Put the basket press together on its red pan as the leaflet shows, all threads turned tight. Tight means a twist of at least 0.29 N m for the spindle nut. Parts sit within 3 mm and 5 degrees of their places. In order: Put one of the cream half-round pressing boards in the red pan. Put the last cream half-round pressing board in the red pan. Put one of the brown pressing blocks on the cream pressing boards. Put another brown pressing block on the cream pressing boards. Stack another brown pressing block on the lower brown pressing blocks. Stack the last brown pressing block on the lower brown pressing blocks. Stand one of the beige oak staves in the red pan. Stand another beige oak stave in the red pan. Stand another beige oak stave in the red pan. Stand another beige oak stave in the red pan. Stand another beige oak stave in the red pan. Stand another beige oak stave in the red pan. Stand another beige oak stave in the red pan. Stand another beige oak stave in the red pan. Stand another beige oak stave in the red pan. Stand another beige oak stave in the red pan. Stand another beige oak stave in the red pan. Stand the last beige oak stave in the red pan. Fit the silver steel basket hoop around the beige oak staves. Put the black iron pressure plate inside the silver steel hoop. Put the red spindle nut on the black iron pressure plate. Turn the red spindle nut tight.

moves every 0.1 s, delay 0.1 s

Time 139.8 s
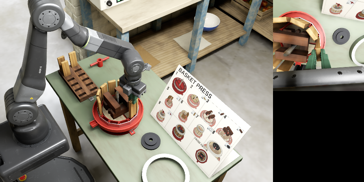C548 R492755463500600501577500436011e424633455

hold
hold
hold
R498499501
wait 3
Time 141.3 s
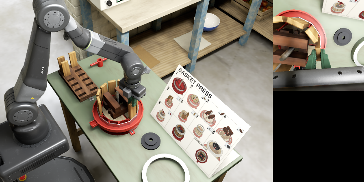C548 R492761463500600500577500436011e428635456

R499507500
R499505500500500500511
hold
hold
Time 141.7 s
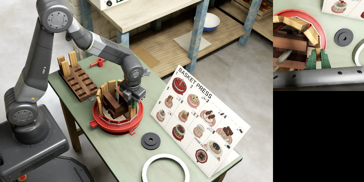C548 R492763463500600500577500436022e430636457

hold
R499500499
hold
hold
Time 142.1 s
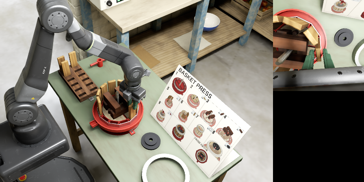C548 R492764463500600500577500436022e430636457

hold
hold
R498490500
R497480501500500500508
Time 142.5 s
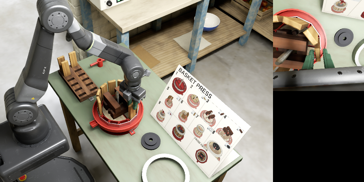C548 R492762463500600500577500436022e429636457

R493469505
R487463511500501500500
R474467522500502499500
R463477532500503500500
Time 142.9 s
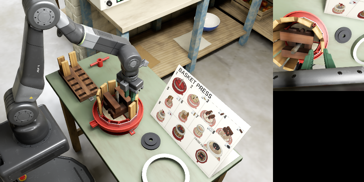C548 R486748468500600500576499435030e416630455

R457490537500504500500
R456500539500504500500
R455507539500504501500
R455509539501503501500
